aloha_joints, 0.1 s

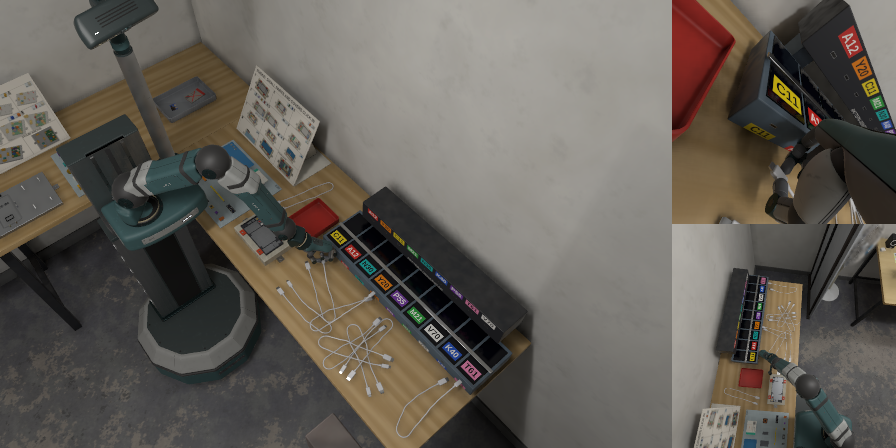R joints -44 55 102 -16 -21, 482 417 20, 20 -10 -97, 48 88 1, 2, tips 18 34 106, 19 58 108, 7 44 64. Torso joints 711. Base. Camera 1323 -140 1703, -46 34 -82, 63 78 -3
[-0.776, 0.965, 1.773, -0.285, -0.368, 0.02, 0.018, 0.034, 0.106, 0.019, 0.058, 0.108, 0.007, 0.044, 0.064, 0.711, 0.000, 0.000, 0.000]

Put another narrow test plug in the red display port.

[-0.741, 0.958, 1.742, -0.242, -0.206, 0.00, 0.018, 0.037, 0.105, 0.019, 0.055, 0.107, 0.007, 0.045, 0.065, 0.711, 0.000, 0.000, 0.000]
